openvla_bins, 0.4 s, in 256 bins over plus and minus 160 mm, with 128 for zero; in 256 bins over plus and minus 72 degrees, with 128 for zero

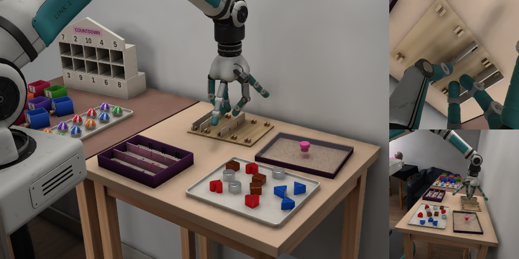R 91 -52 1415, 3 91 42, -78 -24 58, 16, tips 0 -16 147, 112 -36 129, 9 13 147, -9 13 147, -113 -37 129. Camera 613, -4 -91 -42

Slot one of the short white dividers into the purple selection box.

133 131 134 128 120 124 27 128 128 128 128 128 128 128 128 128 128 128 128 128 128 128
